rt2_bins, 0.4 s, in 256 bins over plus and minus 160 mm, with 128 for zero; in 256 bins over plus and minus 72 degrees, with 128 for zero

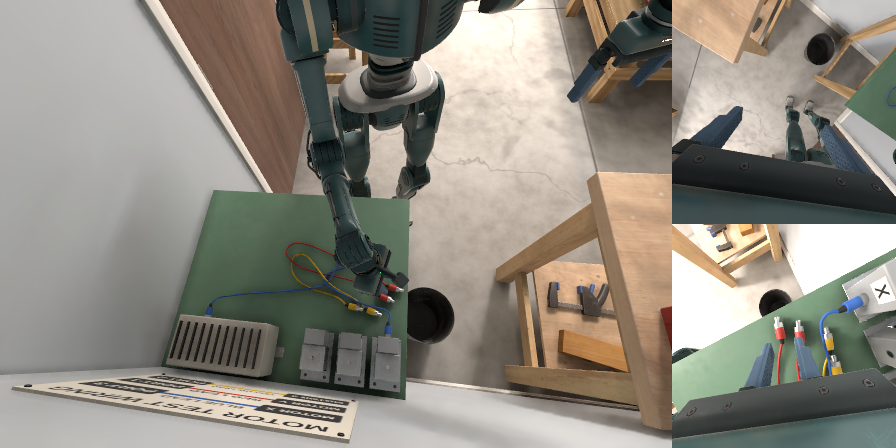R 564 -179 65, 19 29 -94, 84 -55 0, 30. L 374 283 371, 0 0 -100, 0 -100 0, 110. Base. Camera 718 -259 838, -41 0 -91, 22 97 -10

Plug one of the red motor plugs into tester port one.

0 127 128 124 128 128 130 186 128 128 128 128 128 128 0 128 128 128
